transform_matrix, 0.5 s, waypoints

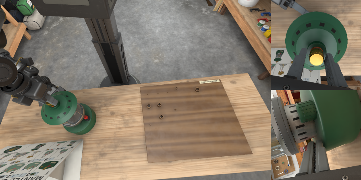R 476 -13 85, 35 89 -30, -11 -28 -95, 3. L 535 33 297, -1 0 -100, -1 100 0, 35. Base. Camera 651 413 735, -43 -13 -89, -17 98 -6
right matrix: 0.929 -0.109 0.354 0.476 -0.370 -0.276 0.887 -0.013 0.001 -0.955 -0.297 0.085; gripper: 0.003
left matrix: -1.000 -0.011 -0.005 0.535 -0.011 1.000 0.003 0.033 0.005 0.003 -1.000 0.297; gripper: 0.035
base: 0.000 0.000 0.000

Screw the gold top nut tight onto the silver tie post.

right matrix: 0.929 -0.113 0.353 0.476 -0.370 -0.283 0.885 -0.013 0.000 -0.952 -0.305 0.082; gripper: 0.007
left matrix: -0.920 -0.391 -0.006 0.535 -0.391 0.920 -0.002 0.033 0.006 0.000 -1.000 0.297; gripper: 0.034
